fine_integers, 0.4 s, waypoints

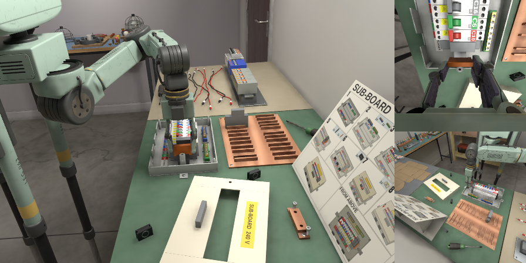R 534 -42 82, 0 0 -100, 100 0 0, 50. Base. Camera 587 -812 527, -1 88 -47, 100 -3 -6
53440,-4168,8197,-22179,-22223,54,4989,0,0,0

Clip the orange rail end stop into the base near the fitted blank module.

53379,-3947,6330,-22184,-22224,69,4113,-1,0,0
